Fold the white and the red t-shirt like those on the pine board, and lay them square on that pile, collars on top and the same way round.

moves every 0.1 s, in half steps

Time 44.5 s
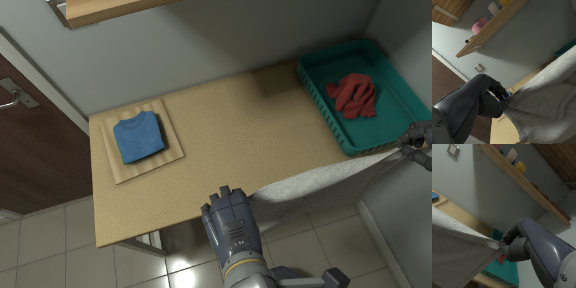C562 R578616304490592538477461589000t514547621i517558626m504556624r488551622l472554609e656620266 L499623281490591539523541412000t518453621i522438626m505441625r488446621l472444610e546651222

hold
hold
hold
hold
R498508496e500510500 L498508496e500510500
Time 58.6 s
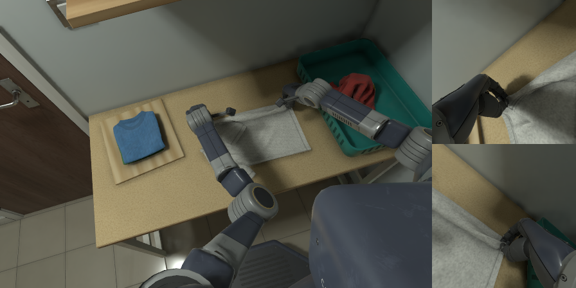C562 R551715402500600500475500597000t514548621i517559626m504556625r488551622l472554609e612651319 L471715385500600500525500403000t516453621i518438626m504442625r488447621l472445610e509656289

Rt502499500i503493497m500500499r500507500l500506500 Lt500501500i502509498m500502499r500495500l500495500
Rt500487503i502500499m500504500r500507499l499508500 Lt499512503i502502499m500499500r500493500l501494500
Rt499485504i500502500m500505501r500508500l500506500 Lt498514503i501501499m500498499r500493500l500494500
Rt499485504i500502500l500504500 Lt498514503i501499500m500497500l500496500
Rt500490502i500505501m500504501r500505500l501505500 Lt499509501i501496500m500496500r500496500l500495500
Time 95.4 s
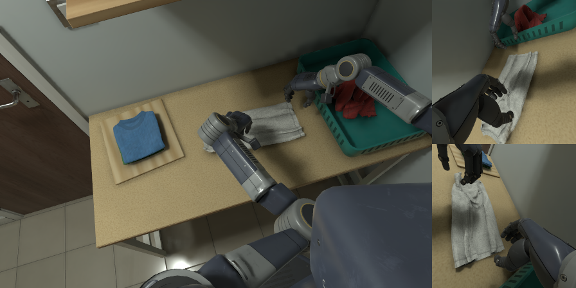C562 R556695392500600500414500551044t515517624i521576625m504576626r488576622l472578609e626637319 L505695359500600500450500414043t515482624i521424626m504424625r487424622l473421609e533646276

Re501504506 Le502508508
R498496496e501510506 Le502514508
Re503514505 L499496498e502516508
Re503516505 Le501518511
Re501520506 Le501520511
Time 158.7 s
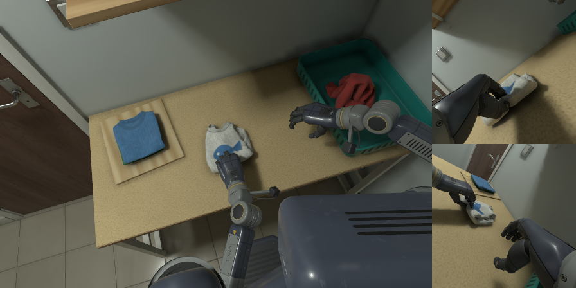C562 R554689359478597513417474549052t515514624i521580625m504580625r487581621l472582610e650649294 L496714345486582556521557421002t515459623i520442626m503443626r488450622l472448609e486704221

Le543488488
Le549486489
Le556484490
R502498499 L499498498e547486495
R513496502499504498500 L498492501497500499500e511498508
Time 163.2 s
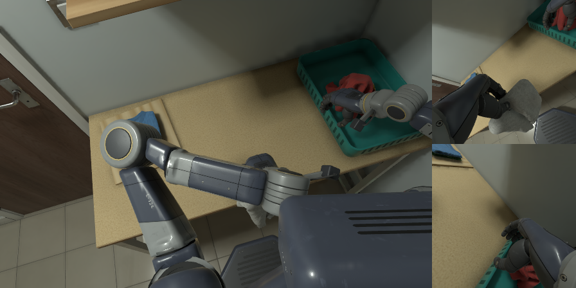C562 R578684368495600507443492582052t515514624i521580625m504580625r487581621l472582610e653633290 L518660305503599489525489404002t515460623i520442626m503444626r488450622l472448609e450611310

L501518490e494488494
L498536496e495502498
L499556498e502522508
L499566498e504530511
L499564498e506528511
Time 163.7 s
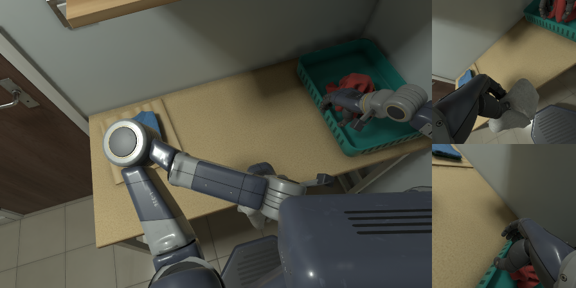C562 R578684368495600507443492582052t515514624i521580625m504580625r487581621l472582610e653633290 L518672304503599486525486404002t515460623i520442626m503444626r488450622l472448609e450613311

L497554499e504524507
L497536504502500499500
L497522515503500501500
L495512532504500500500
L493508549504498500500
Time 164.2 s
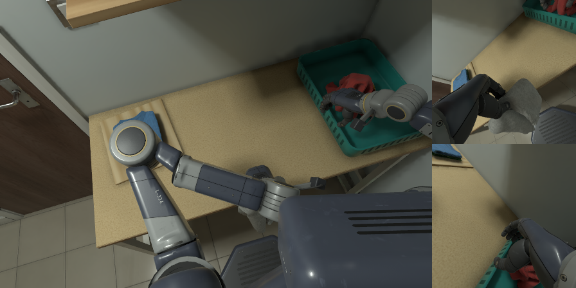C562 R578684368495600507443492582052t515514624i521580625m504580625r487581621l472582610e653633290 L518682307503599487525487404002t515460623i520442626m503444626r488450621l472448609e450617312

L491508559
L491508564504500503500e477500492
L493508563505500502500e487498493
L495510557504500500500e488504495
L495516550e487516498
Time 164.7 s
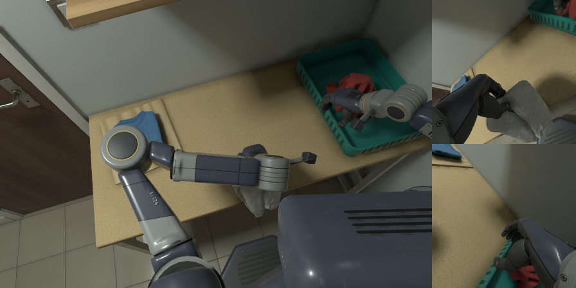C562 R578684368495600507443492582052t515514624i521580625m504580625r487581621l472582610e653633290 L516685326502600491525491404002t515460623i520442626m503444626r488450621l472448609e445619310

L494520547e491530500
L494524544
L495528541
L497532540
L499534539
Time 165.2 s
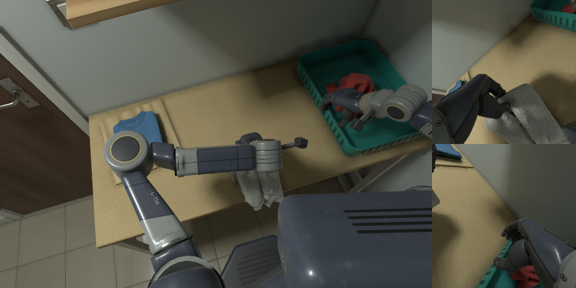C562 R578684368495600507443492582052t515514624i521580625m504580625r487581621l472582610e653633290 L515693339502600491525491404002t515460623i520442626m503444626r488450621l472448609e443626310

L499534539
L497534540e507512505
L495534541
L492532541
L492530541500500500500
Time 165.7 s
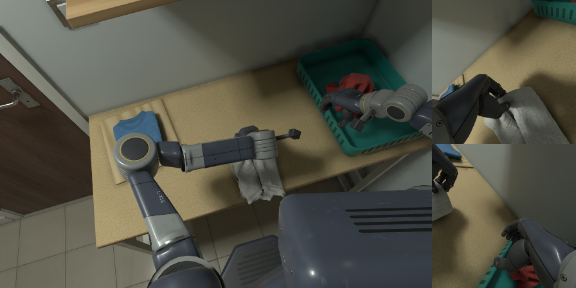C562 R578684368495600507443492582052t515514624i521580625m504580625r487581621l472582610e653633290 L515702350502600491525491404002t515460623i520442626m503444626r488450621l472448609e445631312

L492528543497500499500
R499498498 L493526545495500498500
L492524543494500497500e509514504
L492520541494500497500
L493514533495500498500
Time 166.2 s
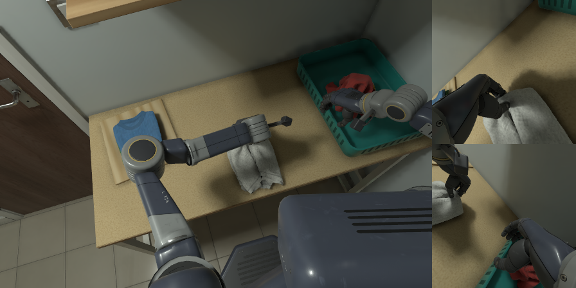C562 R578684368495600507443492582052t515514624i521580625m504580625r487581621l472582610e653633290 L513710364504599485525485404002t515460623i520442626m503444626r488450621l472448609e448636313

L494510522497500499500
L494506515499500498500
hold
hold
hold
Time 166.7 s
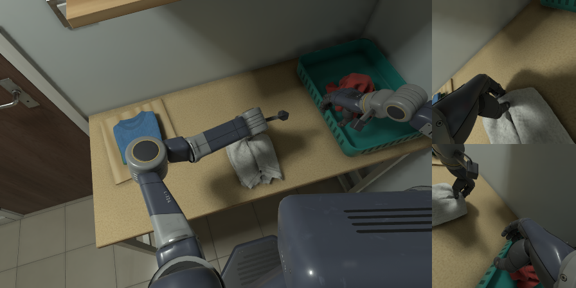C562 R578684368495600507443492582052t515514624i521580625m504580625r487581621l472582610e653633290 L512712368504598483525483405002t515460623i520442626m503444626r488450621l472448609e449638313

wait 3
Lt502483493i500513495m501507497
L498500501t501490497i500509497m501504498r500498500l500497500
Lt500501500i501501498m501499499r500492500l499491500
L500498500t499506501i500498499m500497499l500492500
Lt499506500i500497499m500497499r500492500
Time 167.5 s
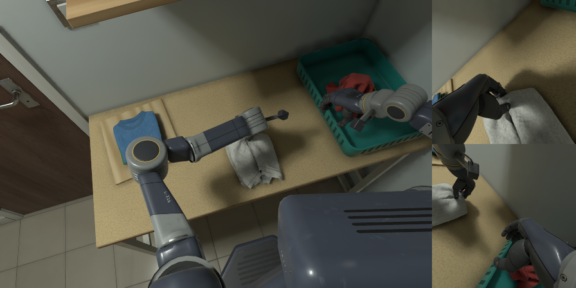C562 R578684368495600507443492582052t515514624i521580625m504580625r487581621l472582610e653633290 L512712368504599483525483405007t515464624i521441625m504441625r488443621l472441609e449638313

Lt500506501l500496500
Lt500503500i500499500l500497500
Lt500501500
L496498497t500502500i500498500m500498500r500497500l500497500
Ll500497500
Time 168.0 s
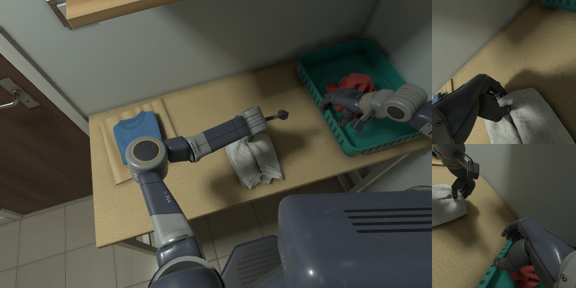C562 R578684368495600507443492582052t515514624i521580625m504580625r487581621l472582610e653633290 L512712368504599483525483405014t515468624i521439625m504439625r488438621l472437609e449638313

L499498498t500504500i500495500m500495500r500495500l500495500
L499496498
hold
hold
L499498498t500503500i500498500m500497500r500497500l500497500
L499496498i500498500
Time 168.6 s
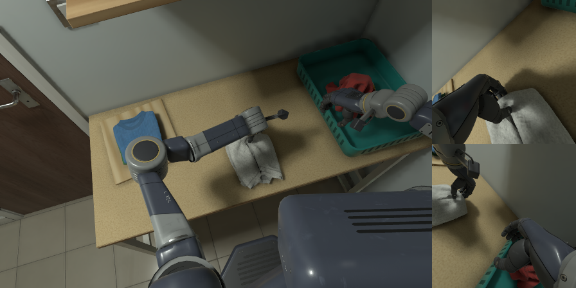C562 R578684368495600507443492582052t515514624i521580625m504580625r487581621l472582610e653633290 L512711368504599483525483405022t515472624i521434625m504434625r488434621l472432609e449637313

R492500493499498498500t500501500i500499500m500499500r500498500l500499500 L498488496503504501500t500505500i500496500m500496500r500496500l500496500
R476502481495494496500 L495470496505510502500l500497500
R458506468494492494500t501502500m501500500r500498500l500498500 L492452493508514502500t500505500i500495500m500496500r500496500l500495500e480468493
R443508458493490495500t501507500i500497500m500499500e488484536 L490442490510514501500e474462489
R441508455493490495500t500502500i500499500r500498500l500498500e485484540 L489444488509514500500i500497500m500497500r500497500e472466486
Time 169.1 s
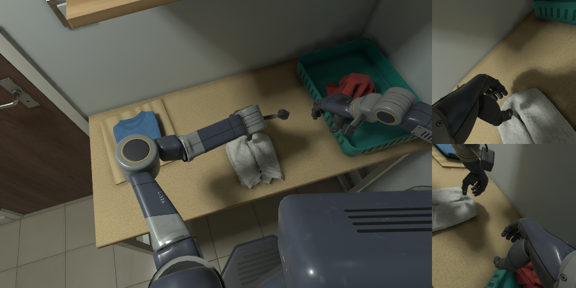C562 R570685362498600502438497579048t515516624i521579625m504579625r487579621l472581610e651631295 L510702367502599489516489402034t515478624i521429625m504429625r488428622l472426609e444631311

R448508458495494496500t500508500i500496500m500497500e488490536 L490462485507516501500
R454508461499496498500t500499500i500500501m500500501r500498500e488498529 L489478481504516500500
R458508464500496500500t500505500i500497500m500499500 L490484473504516500500
R460508465500496500500t500498500i500499500m500498500r500498500l500499500 L489486463504518500500
R461508466500496500500 L489488454504518500500
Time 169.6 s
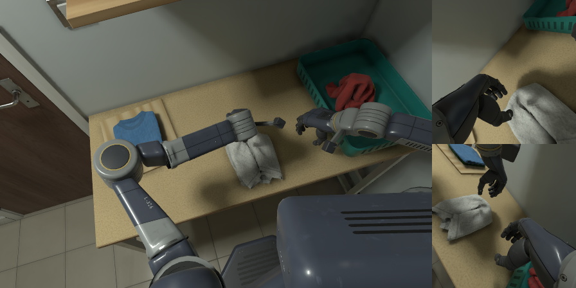C562 R558688352500600500435500576042t515520624i521576626m504578625r487577621l472579610e648630303 L508695363500600494502494400036t515479624i521427625m504427625r488427622l472425609e436628306

R461508466500494500500i500499500m500497500l500498500 L490490444504516498500e465488473
R461508466 L491492437502516499500e464486472
R464510467500496500500t500501500m500499500r500499500l500498500 L489494429503518501500e468490470
R467510468500496500500t500506500i500497500m500499500 L489496422504518500500e462494464
R469508469500496500500t500501500i500499500r500498500l500498500 L490494419504516498500e463492461
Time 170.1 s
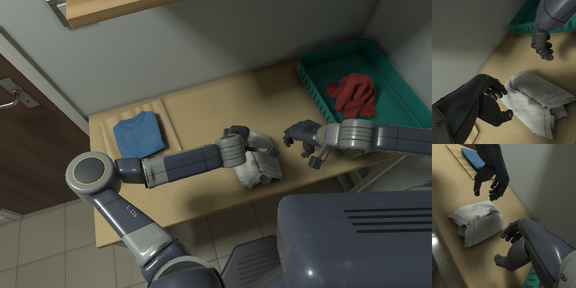C562 R547691343500600500432500573040t515520624i521574625m504575625r487575621l472577610e643633312 L505693344500600498483498401036t515479624i521427625m504427625r488427622l472425609e426625297

R473506471t500506499i500496499m500497499 L490496423502514499500
R479504477500498500500t500499500i501500500m500499500 L491498434501512502500
R484504484500498500500i500501500 L495500448501508502500
R490504490t500497501 L497500465500506500500
Ri500501500
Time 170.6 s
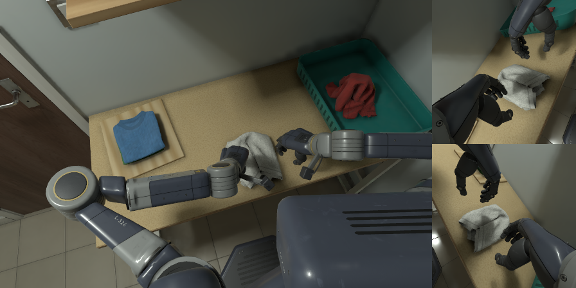C562 R542693338500600500430500572037t515521624i521573625m504573625r487574621l472576610e639636318 L503692328500600500474500404036t515479624i521427625m504427625r488427622l472425609e419624290

L500500496
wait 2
R501498497
hold
R497504495499500503500 L505504497501498497500
R493514490497500504500t500501500i500499500r500499500 L512510493500498496500
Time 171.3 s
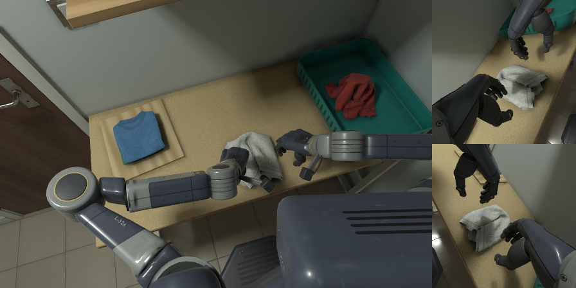C562 R541693337499600499430500572038t515520625i521573625m504573625r487574621l472576610e639636317 L504693327501600500474500403036t515479624i521427625m504427625r488427622l472425609e419625290

R489524483496504505500 L519518489499496494500e505522513
R486534478494506506500m500499500 L523528488497494490500e508532514
R484542479491506509500 L525538487498494488500e507542512
R485548481491506512500l500499500 L523544488498494488500i500501500m500501500r500501500l500501500
R491552484492506511500 L518546490497494486500
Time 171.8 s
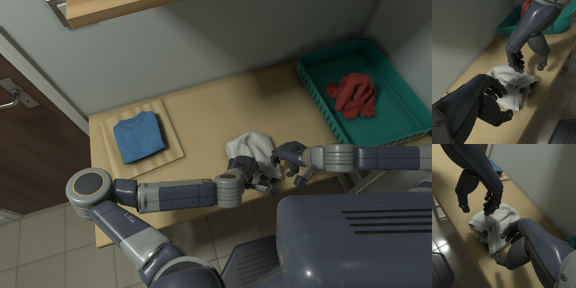C562 R537705332491599492434500575036t515521625i521572625m504572625r487573621l472575610e638648316 L510703324511599497479500402036t515479624i521428625m504428625r488427622l472425609e421635293

R494554489491508509500 L511548494497492486500
R496550493494506506500 L504548495500494491500
R498544496e499522489 L500544496
R502534499e498514492 L499534498
R502524499e499512494 L499524498
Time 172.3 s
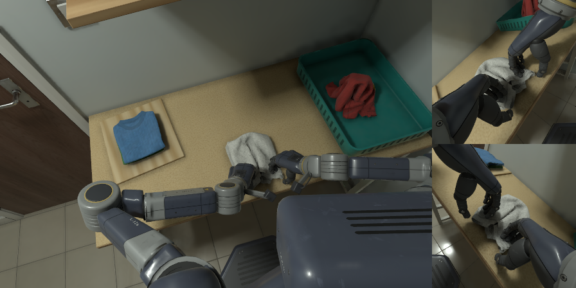C562 R536717331487599489436500577036t515521625i521572625m504572625r487573621l472575610e639658311 L511715324517598497482500402036t515479624i521428625m504428625r488428622l472426609e421648290

R499514498 L501514497
hold
hold
Rt500503500i500498500m500499501r500498500l500498500 Lt500497500i500502500m500502500r500502500l500502500
Rt500505499m500501501r500495500l500495500 Lt501496500i500501500m500501500r500505500l500505500
Rt500502500i500499500m500500501r500499500l500499500 Lt500499500r500501500l500501500
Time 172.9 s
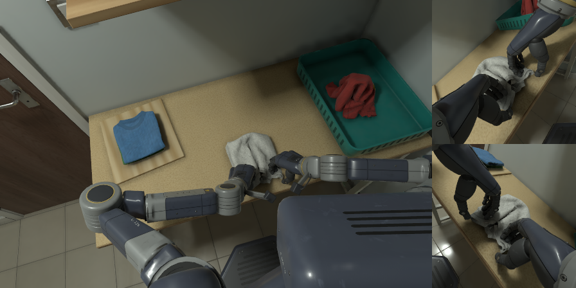C562 R536718331487599490436499577032t515524624i521571625m504571624r487570621l472572610e638659310 L511716324517599497482500402032t515476624i521429625m504430625r488430622l472429609e421649290

R503504496497500499500t500505499i500498500r500495500l501496500 Lt501495499i500502500m500501500r500505500l500505500
Rt500500501i500499500r500499500l501499500 Lt500499500i500501500r500501500l500501500
Rt500505499i500498500r500496500l500497500 Lt500498500m500500501r500504500l500504500
Rt501516495i499492498m500496499r500496500l500497500 Lt500492499i500504500m500502500
Rt503527490i499486496m500492498 Lt500499500i501500500m500499500r500501500l500501500
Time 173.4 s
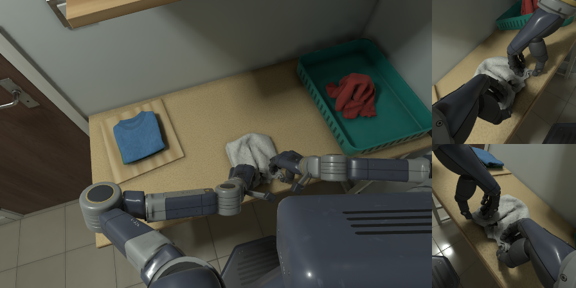C562 R536718331486599490436499577018t516535622i521566624m504570624r487568622l472568610e639659310 L511716324517599497482500402024t515471624i521432625m504431625r488434622l472432610e421649290

Lt500493498i500504499m500502499r500503500l500502500
Rt502518493i500489497m500493499r500497500l500498500 Lt500503501i500499500m500501500r500501500l500501500
Rt501509497i500493498r500496500l500497500 Lt500496499i500503500m500502500r500503500l500503500
Rt500506498i500493499r500495500l500497500 Lt501490498i500506499m500503500
Rt500502500i500494499m500497500r500495500l500496500 Lt500501501i500500501m500501501r500499500l500499500
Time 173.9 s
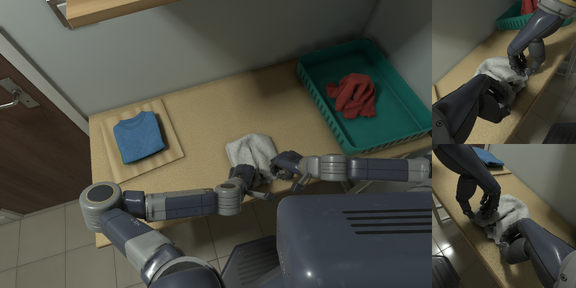C562 R536718331487599489436500577001t517546619i521561624m504564623r487564622l472565610e638659310 L511716324517599497482500402015t516465622i521436624m504434625r488436622l472435610e421649290

Rt499498502i500497500m500498501 Lt500500501i499500500m500501500r500502500l500501500
Rt499496502i500498500r501497500 Lt500497499i500502499m500502499r500503500l500502500
Rt499496502r501497500l500498500 Lt501487496i500508498m500505499r500504500l500504500
Rt499498501 Lt501488496m500504499
Rt500505499i500496499m500497500 Lt499505502i500500501m500503501r500501500l500500499
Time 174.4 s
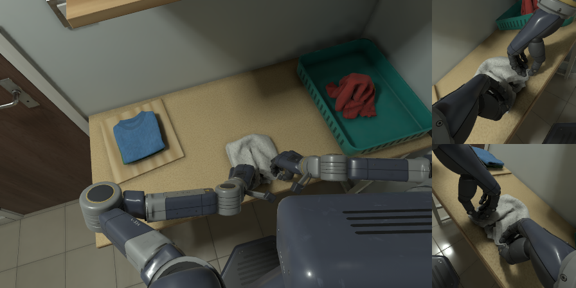C562 R536718331487599489436500577005t516541622i521559624m504563624r488560622l472561610e639659310 L511716324517599497482500402002t516457620i521442623m504438624r488439622l472437610e421649290

Rt501508498i500496499m500496500r500498500l500499500 Lt499506502m500499500r500502500l500501500
Rt501507498 Lt499510504i500496502m500499501r499500500l500499500
Rt500507498i499495499m500496500r500498500l500498500 Lt500501500i500500501m500501500r500504500l500503500
Rt501512495i499492498m500495499r500497500 Lt501492498i500505499m500503500
Rm500495499l500498500 Lt502482494i500510497m500506499l500504500
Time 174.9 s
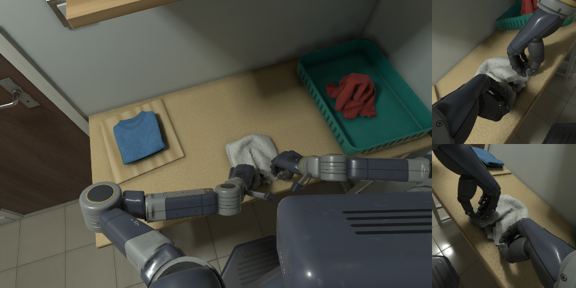C562 R536718331487599489436500577002t516543622i520558624m504561624r488558622l472559610e638659310 L511716324517599497482500402006t516461622i521441625m504439625r488441622l472440609e421649290

Rt501511496m500495499 Lt500503501i500501500m500501500r500500499l500499500
Rt501509497i500493498r500498499l500498500 Lt499505502i500499501r500503499l500503500
Rt501507497i500494498m500496499 Lt500500501i500502500m500501500
Rt501508497i500493498r500498499 Lt500503501i500499500m500500501r500502500l500502500
Rt501514493i500490496m500494498 Lt501494498i500503499m500502500r500503500l500502500
Rt501516493i499489496 Lt499504502i500498501m500500501r500500501l500499500
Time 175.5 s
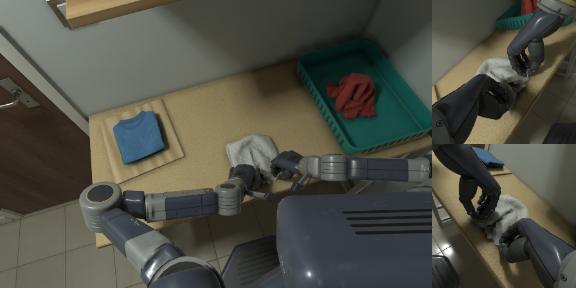C562 R536718331487599489436500577001t516543622i521558625m504560624r488555621l472557610e638659310 L511716324517599497482500402002t516459623i521444624m504442625r488444622l472443609e421649290

Lt500496499i500502500m500501500r500502500l500502500
Rt502517492i499489496m501494498 Lt501490496i500505498m500502498
Lt500502501i500500501m500502500r500499500l500498500
Rt502518491i500488495m501493498r500499500 Lt499504502i500500501r500503500l500502500
Rt503525486i500483493m500491497 Lt499503502i500502501m500502501r500505500l500505500
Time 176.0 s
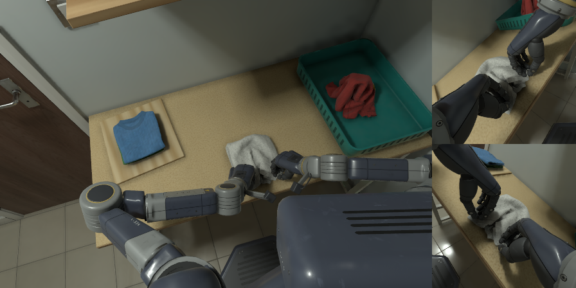C562 R536718331487599489436500577000t516544622i521558625m505560624r488555621l472557610e638659310 L511716324517599497482500402002t515460624i521444626m504443625r487445622l472443609e421649290

Rt503526486 Lt500498501i500505500m500504500l500505500
Lt500496500i500505500m500505500r500506499l501506500
Rt503527486i498482493m500490497l500499500 Lt500496500i500506499m500505500
Rt502527485 Lt500495500i500506498m500505500r500503500l500503500
Rr500499500 Lt500495500m500505500
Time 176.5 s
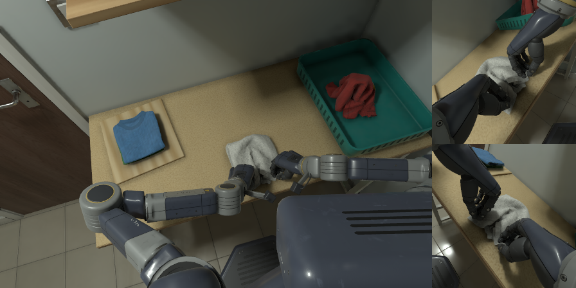C562 R536718331486599489436500577000t518544622i524558625m504560624r488554621l472556610e638659310 L511716324517599497482500402000t514459625i522449626m504449625r487452621l473450609e421649290

R503504496t502527485i496481492m501489496l501499500 Li499502499m500501500
Lt501491496i499506498m500502498
Lt502482493i498511496m500505497
Lt503476490i498516494m501508497
Lt503477491m501507497
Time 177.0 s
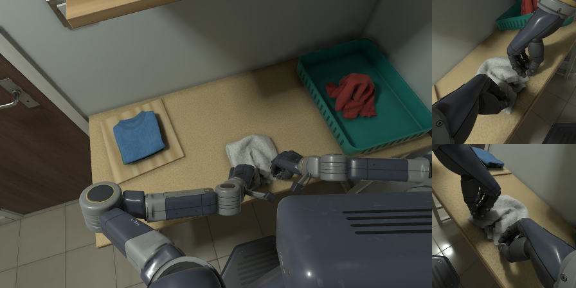C562 R536718331486599489436499577000t517544622i522558625m504559624r488553621l473555610e638659310 L511716324517599497482500402000t513456625i520449626m504451626r487453622l472451609e421649290

hold
hold
hold
hold
L502500499
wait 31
L499498498
L501494497t504481493i501513495m500505497
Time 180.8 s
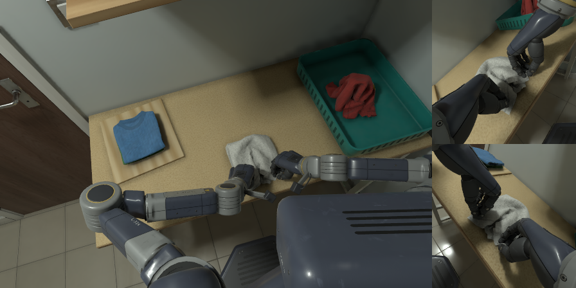C562 R536718331486599489436499577000t517544622i522558625m504559624r488553621l473555610e638659310 L511716324517599497482500402000t513456625i518449626m504451626r487453622l472451609e421649290

L500492496t503487495i502509496m500502498r500498500l500498500
L500492496t503496498i501504498m500499499r500496500l500496500
L500490496t502509499i501497498m500490500r500488500l499486501
L499490494502500499500t501504500i500498500m500496500r500494500l500495500
L499492494t501511500i501491500m500489501r500490500l500490500e497492499
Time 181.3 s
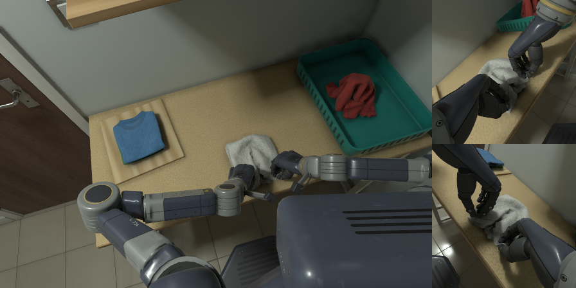C562 R536718331486599489436499577000t517544622i522558625m504559624r488553621l473555610e638659310 L511714323517598498482501402000t514461624i521447625m504445625r487444622l472441610e421648290

L500492496t501504500i500494501m500497500r500497500l501498499
L500494496t500509500i500490500m500491500r500491500l500494500
L500496496502500499500t500503500i500497500m500498500r500497500l500497500
L498496496t500508500i500492500m500492500r500492500l500492500
Lt500503500i500497500m500497500r500497500l500496500
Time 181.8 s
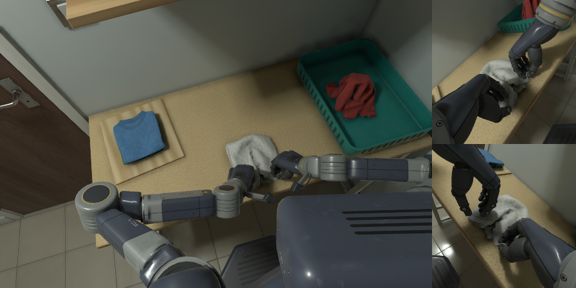C562 R536718331487599489436499577000t517544622i522558625m504559624r488553621l473555610e638659310 L511712322518598499482502402020t515471624i521436625m504436625r487435622l472434609e420647289

L501498497503500501500t500507500i500492500m500493500r500493500l500492500
L501498497t500503500i500497500m500498500r500498500l500497500
L500498496t500507500i500493500m500494500r500494500l500493500
L500500496t500503500i500498500m500497500r500497500l500497500
L501512497t500504500i500496500m500496500r500496500l500496500
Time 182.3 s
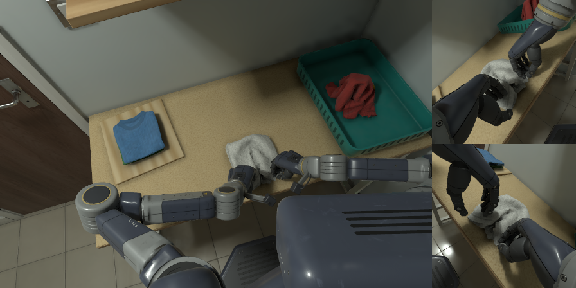C562 R536718331487599489436499577000t517544622i522558625m504559624r488553621l473555610e638659310 L511712322517598500482503402033t515477624i521429625m504429625r487428622l472426609e420648289

L500524500
L499526498
L501524497
L501514497502500499500
hold
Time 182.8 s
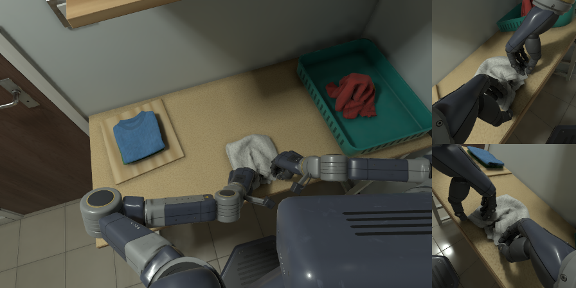C562 R536718331487599490436499577000t517544622i522558625m504559624r488553621l473555610e638659310 L511717322518598501482504402036t515479624i521427625m504428625r487428621l472425609e420652288

L501506497t501496500i500501500m501500500r500505500l500506500
Lt501492499i500504500m500502500
Lt500498500i500501500m500500501
Lt500494499i500503499m500502500r500504501l500503500
Rt503528485 Lt500501500i500502500m500502500r500501501l500499500
Lt500496500i500503500m500501500r500504500l500502500
Rr500499500l500499500 Lt501490498i500506499m500502499r500502499
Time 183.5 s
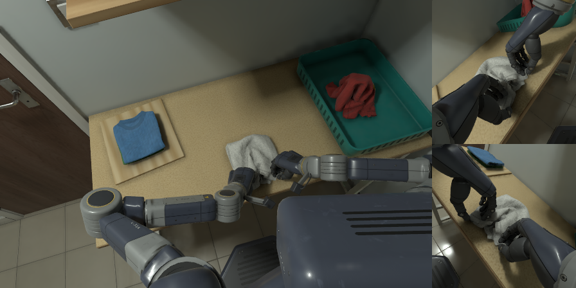C562 R536718331486599489436499577000t517544622i522559626m504559624r488553621l473555610e638659310 L511717322518598502482505402027t515473624i521431625m504430625r487431622l472430610e420652288

Ri498480491 Lt500500501i500501500m500501500r500504500l500503500
Lt500497499i500502500m500502500r500505500l500503500
Lt500498499i500501500m500503500
Ri500479491 Lt501492498i500505499m500504500r500503500l500502500
Lt501492498
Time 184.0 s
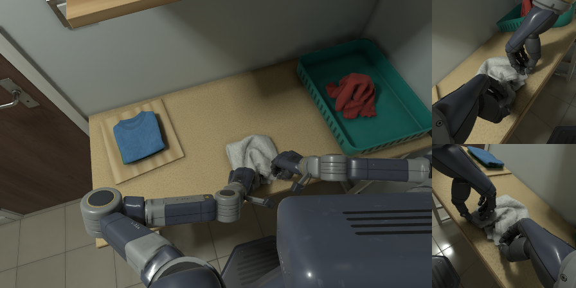C562 R536718331486599489436500577000t516545622i521559626m504559624r488552621l473554610e638659310 L511717322518598501482505402016t516466622i521436625m504433625r488435621l472435610e420652288

Lt501489497i500506498m500504499l500501500
Ri495485493m500490497 Lt501489497i500506499m500505499r500502500l500502500
Ri494487494r500499500l500499500 Lt500491497i500506499l500502500
Rt503520488 Lm500504499l500503500
Ri497485493 Lt500496499i500504499m500503500l500503500
